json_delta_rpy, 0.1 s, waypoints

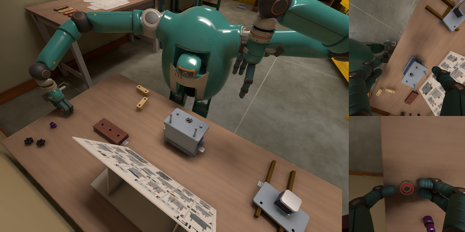R 461 -556 -1, 1 1 -100, 12 99 1, 40, tips 0 -29 129, 12 28 130, -12 28 130. L 317 224 333, 0 0 -100, 98 21 0, 107, tips 0 63 145, 12 -62 146, -12 -62 146. Base. Camera 845 155 682, -63 -19 -75, -34 94 6

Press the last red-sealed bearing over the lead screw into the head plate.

{"right": {"position": {"x": 0.3, "y": 0.1, "z": -0.4}, "rotation": {"roll": 0.1, "pitch": 0.1, "yaw": 0.4}, "grip": 0.21, "thumb": {"thumb_x": 0.0, "thumb_y": 5.8, "thumb_z": -0.1}, "index": {"index_x": 0.0, "index_y": -7.5, "index_z": 0.0}, "middle": {"middle_x": 0.0, "middle_y": -8.3, "middle_z": 0.0}}, "left": {"position": {"x": 0.3, "y": -0.3, "z": -0.2}, "thumb": {"thumb_x": 0.0, "thumb_y": 0.6, "thumb_z": 0.3}, "index": {"index_x": 0.0, "index_y": -0.3, "index_z": -0.1}, "middle": {"middle_x": 0.0, "middle_y": -0.4, "middle_z": 0.0}}, "base": {"forward": 0.0, "left": 0.4, "turn_left": 0.0}}
